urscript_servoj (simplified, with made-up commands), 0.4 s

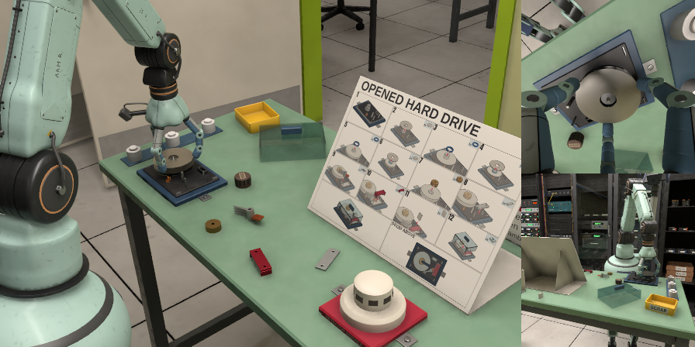R joints -8 13 120 -2 37 -2, 377 60 55, -1 1 -100, 98 20 -1, 86, tips 0 -51 147, 45 26 147, -44 25 147. Torso joints 227. Base. Camera -558 -813 748, 71 48 -51, 53 -85 -6
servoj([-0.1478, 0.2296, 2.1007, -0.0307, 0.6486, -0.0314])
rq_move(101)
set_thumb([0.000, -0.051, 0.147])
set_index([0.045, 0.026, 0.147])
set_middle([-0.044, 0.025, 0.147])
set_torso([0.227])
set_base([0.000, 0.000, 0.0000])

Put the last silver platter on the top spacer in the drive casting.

servoj([-0.1514, 0.2374, 2.0958, -0.0415, 0.6528, 0.0347])
rq_move(127)
set_thumb([0.000, -0.049, 0.147])
set_index([0.041, 0.023, 0.147])
set_middle([-0.040, 0.023, 0.147])
